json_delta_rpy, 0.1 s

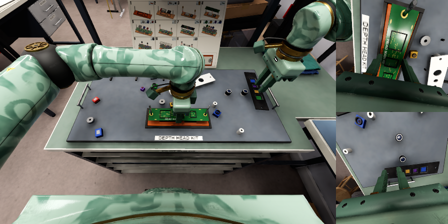R 496 -333 112, 0 1 -100, 100 -1 0, 25. L 417 -38 52, 0 0 -100, 100 -1 0, 51. Base. Head 0 58. Camera 170 0 454, 53 0 -85, 0 -100 0

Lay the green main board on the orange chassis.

{"left": {"position": {"x": 0.0, "y": -0.1, "z": 1.0}, "grip": 0.37}}
